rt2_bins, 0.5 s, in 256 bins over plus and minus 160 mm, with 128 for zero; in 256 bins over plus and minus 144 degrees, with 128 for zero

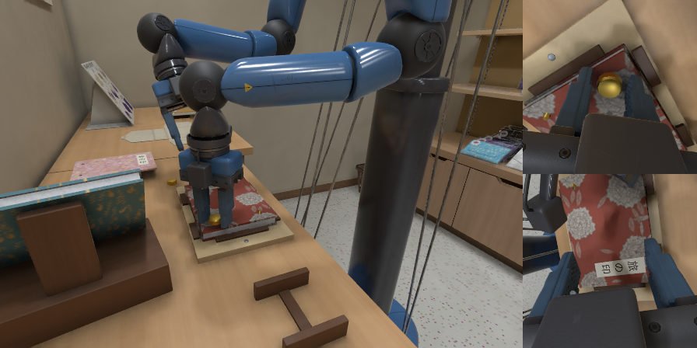R 387 90 156, -30 41 -86, 95 23 -22, 66. L 361 213 46, 0 0 -100, 87 -49 0, 35. Base. Camera 348 662 323, -14 -90 -40, -99 16 0

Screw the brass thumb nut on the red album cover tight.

0 128 128 128 128 128 128 76 128 128 128 128 128 157 228 128 128 128
